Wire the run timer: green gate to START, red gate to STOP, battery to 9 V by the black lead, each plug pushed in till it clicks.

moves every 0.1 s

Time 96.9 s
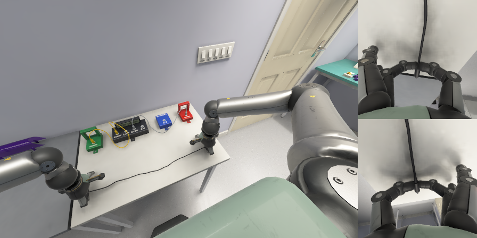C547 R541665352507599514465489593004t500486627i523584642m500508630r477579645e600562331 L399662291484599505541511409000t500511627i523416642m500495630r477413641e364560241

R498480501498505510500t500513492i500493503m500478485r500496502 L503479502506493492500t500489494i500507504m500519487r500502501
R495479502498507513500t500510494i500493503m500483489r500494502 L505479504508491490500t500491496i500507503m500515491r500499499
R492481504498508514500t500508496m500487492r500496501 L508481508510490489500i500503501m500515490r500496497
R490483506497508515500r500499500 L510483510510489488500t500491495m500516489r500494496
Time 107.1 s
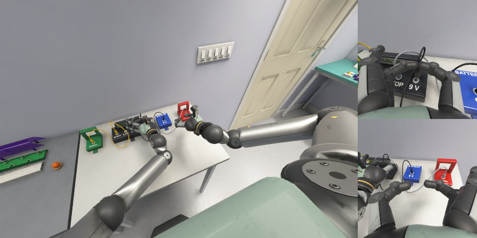C547 R505628375446537576581500558025t500478629i523603629m500520630r477599632e616572315 L441641386442514580581509557000t500511630i523425646m500495632r477414642e447621265

Lr500499499
hold
hold
L498501499r500501500
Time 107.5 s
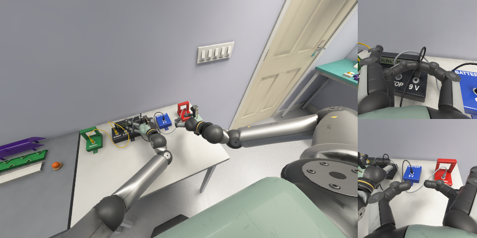C547 R505628375446537576581500558025t500478629i523603629m500520630r477599632e616572315 L441642386442514580581509557000t500511630i523422646m500495632r477413641e447621265

L497503499501499499500r500503502
L497504499502499499500
L498505499r500504502
L497504499502500500500r500501500
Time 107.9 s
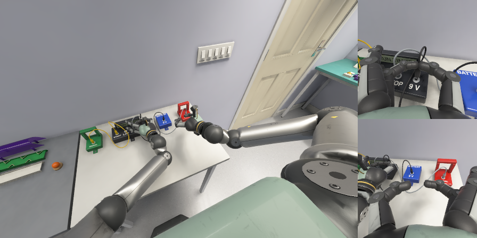C547 R505628375446537576581500558025t500478629i523603629m500520630r477599632e616572315 L440644386441513580581507558000t500511630i523422646m500495632r477417643e448620265

L496504499
L496504500501500499500r500501500e499497504
L497504501r500503501e499496505
L497504501e501497505
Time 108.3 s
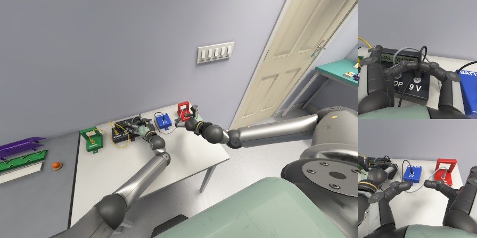C547 R505628375446537576581500558025t500478629i523603629m500520630r477599632e616572315 L439646387441512580581506558000t500511630i523422646m500495632r477419644e448620266

L498504501r500504502e502497504
L497504501t500487491m500520485e502497504
L498504498500500500500t500485489m500523481r500502501e502499502
R499499499 L500503495t500483487m500526478e501501500
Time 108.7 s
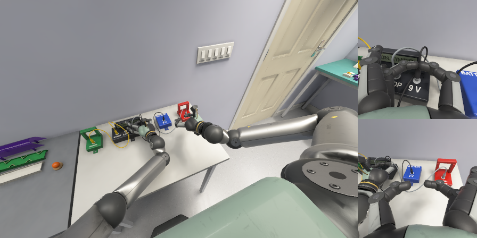C547 R505628375446537576581500558025t500478629i523603629m500520630r477599632e616572315 L439647388441512580581506558000t500511630i523423646m500495632r477422645e448619267

L502503493t500481485m500528475
L502503493t500479483m500531471
L502504493
L503505492
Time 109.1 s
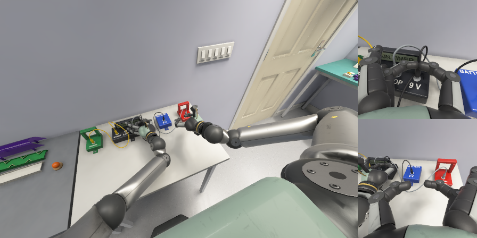C547 R505628375446537576581500558025t500478629i523603629m500520630r477599632e616572315 L440646386441512580581506558000t500511630i523423646m500495632r477422645e447620266

L503506491
L503508491
L502510493
L501512494e501500501
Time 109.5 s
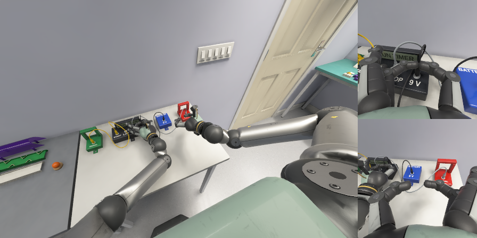C547 R505628375446537576581500558025t500478629i523603629m500520630r477599632e616572316 L441647386441511580581505558000t500511630i523423646m500495633r477422645e448620265

L501513493e500500501
L500515493t500478482m500532469e502501499
L499517494e504501499
L499516494e503502498
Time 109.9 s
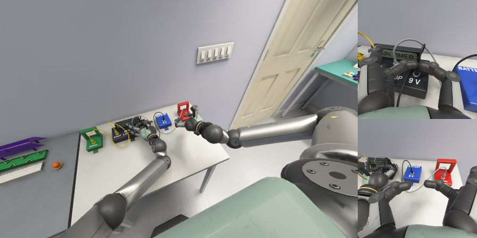C547 R505628375446537576581499558025t500478629i523603629m500520630r477599632e616572316 L440648386441510580581505558000t500511630i523423646m500495633r477422645e448620267

Le503503498
hold
hold
L500505496499500500500t500480484i500498499m500530472r500498499
L499499498500500500500t500489491i500489494m500517484r500489494
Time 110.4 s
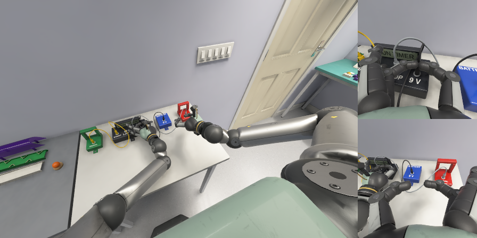C547 R505628375446537576581500558025t500478629i523603629m500520630r477599632e616572316 L441648385441510580581505558000t500511630i523422645m500495633r477422645e448620266

L500498499t500502497i500486492m500498495r500480488
L500498498t500508499i500481488m500489498
R500498498500500500500 Lt500509499i500484489m500488498r500487491
L501498497i500488491m500488500r500491493
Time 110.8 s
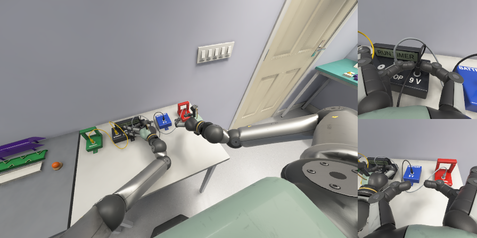C547 R505627375446538575581500558025t500478629i523603629m500520630r477599632e616572315 L441648385441510580581505558013t500517629i523402633m500486630r477403633e447620266

L503496494t500503500i500493494m500495501
L507495489m500499501
L509493483
L510490478500501500500e490507491
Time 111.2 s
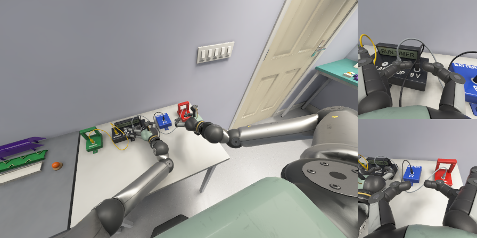C547 R505627375446538575581500558025t500478629i523603629m500520630r477599632e616571315 L444646379442511581581505558018t500518629i523399631m500483631r477397629e446622263

L506488474498505498500m500501500e472510485
L502485472495509496500i500497497e458511479
L498483469493511496500e455511473
L495481467493512495500e457510466
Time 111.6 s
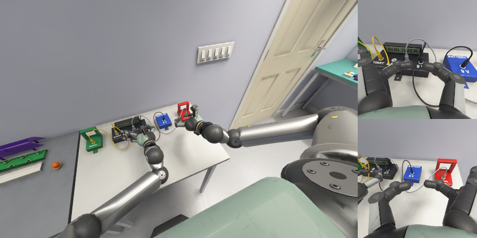C547 R505627375446538575581500558025t500478629i523603629m500520630r477599632e617571315 L446639367454521586589504546017t500518629i523399631m500483631r477397629e431626254

L493478466493513495500
L493477465492514495500
L494479468493513495500
L494483474494510496500
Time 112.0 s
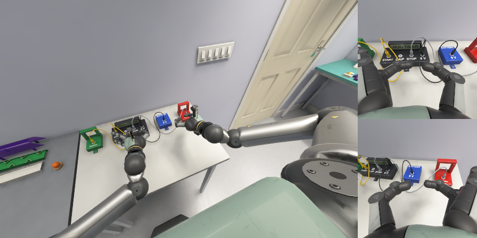C547 R505627375446538575581500558025t500478629i523603629m500520630r477599632e617571315 L444631353473533591596502528017t500518629i523399631m500483631r477397629e411627239

L496488480496507497500
L497490486497505498500e478492489
L498494491498504499500
L499497495
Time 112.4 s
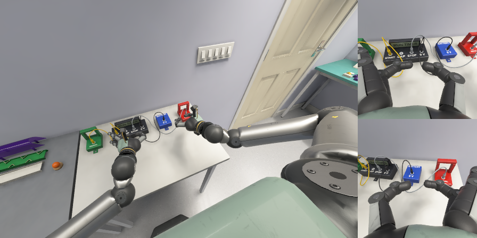C547 R505628375446538575581500558025t500478629i523603629m500520630r477599632e617571315 L443627348481537591598500520017t500518629i523399631m500483631r477397629e402624234

hold
hold
R500499498
hold
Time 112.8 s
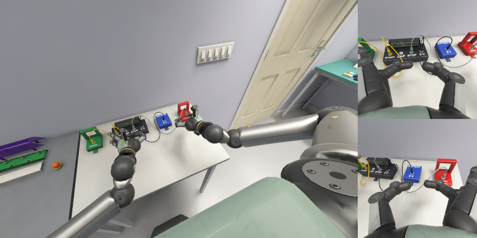C547 R505628375446538575581500558025t500478629i523603629m500520630r477599632e617571315 L443627348481537591598500520017t500518629i523399631m500483631r477397629e402624233

hold
hold
hold
hold
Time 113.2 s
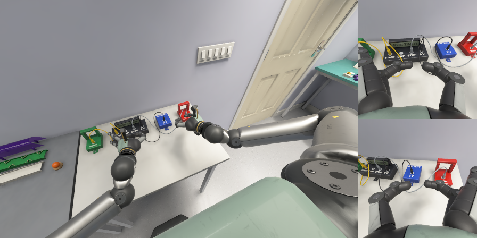C547 R505628375446538575581500558025t500478629i523603629m500520630r477599632e617571315 L443627348481537591598500520017t500518629i523399631m500483631r477397629e402624233

done
